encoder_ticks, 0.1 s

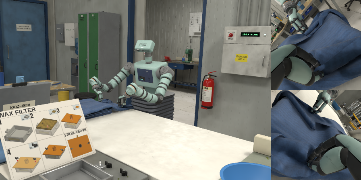R joints 51 26 -10 84 96 -99 -11, 589 -118 835, 5 15 -99, 33 93 16, 0, tips 14 36 103, 19 47 105, 3 49 105. L joints 53 22 -2 81 104 -119 -14, 577 137 837, 1 -9 -100, -15 98 -9, 0, tips 13 -35 103, 18 -46 105, 3 -45 103. Torso joints 175. Base. Camera 2064 1620 1386, -73 -66 -19, -67 74 3
2629,2344,1938,3008,3144,918,1917,0,14,36,103,19,47,105,3,49,105,2651,2295,2024,2966,3229,690,1894,0,13,-35,103,18,-46,105,3,-45,103,175,0,0,2048

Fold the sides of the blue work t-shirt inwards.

2629,2345,1936,3011,3145,917,1922,0,15,50,97,17,35,100,3,44,102,2652,2296,2023,2968,3231,689,1897,0,15,-49,97,17,-36,101,3,-43,102,175,0,0,2048
